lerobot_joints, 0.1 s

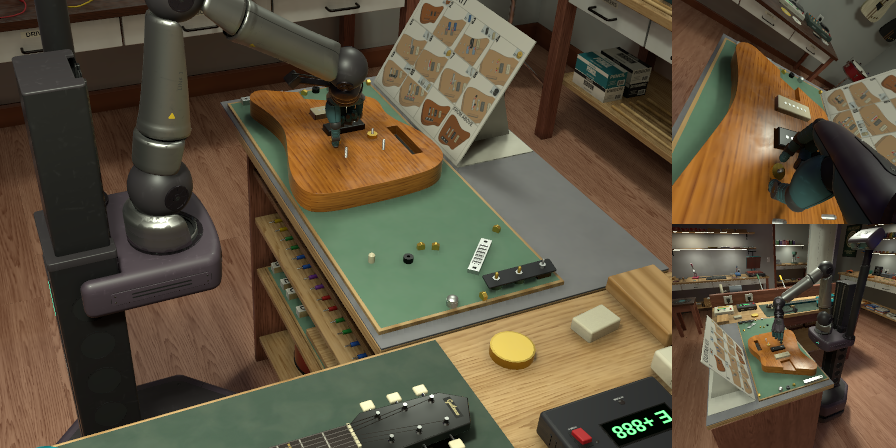R joints -19 11 -20 111 48 55 -95, 453 115 932, 0 0 -100, 39 92 0, 14, tips 15 26 124, 15 67 125, 7 43 74, -10 40 66, -21 39 60. Torso joints 558. Base. Camera -184 -1321 1831, 33 74 -58, 92 -39 2
{"j1.pos": -18.7, "j2.pos": 10.5, "j3.pos": -20.0, "j4.pos": 110.6, "j5.pos": 48.2, "j6.pos": 54.5, "j7.pos": -95.0, "grip.pos": 14, "thumb_x.pos": 15.4, "thumb_y.pos": 26.4, "thumb_z.pos": 124.3, "index_x.pos": 15.2, "index_y.pos": 67.3, "index_z.pos": 125.3, "middle_x.pos": 6.7, "middle_y.pos": 43.1, "middle_z.pos": 74.2, "ring_x.pos": -9.7, "ring_y.pos": 40.2, "ring_z.pos": 65.7, "little_x.pos": -21.1, "little_y.pos": 38.7, "little_z.pos": 59.9, "t1.pos": 557.6, "forward.pos": 0.0, "left.pos": 0.0, "turn_left.pos": 0.0}

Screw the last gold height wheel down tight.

{"j1.pos": -14.1, "j2.pos": 20.9, "j3.pos": -16.9, "j4.pos": 97.7, "j5.pos": 43.6, "j6.pos": 77.6, "j7.pos": -118.9, "grip.pos": 15, "thumb_x.pos": 15.6, "thumb_y.pos": 26.9, "thumb_z.pos": 124.3, "index_x.pos": 15.1, "index_y.pos": 67.7, "index_z.pos": 125.2, "middle_x.pos": 6.6, "middle_y.pos": 43.2, "middle_z.pos": 74.4, "ring_x.pos": -9.7, "ring_y.pos": 39.5, "ring_z.pos": 65.7, "little_x.pos": -20.8, "little_y.pos": 38.6, "little_z.pos": 59.9, "t1.pos": 557.4, "forward.pos": -0.1, "left.pos": 0.0, "turn_left.pos": 0.0}
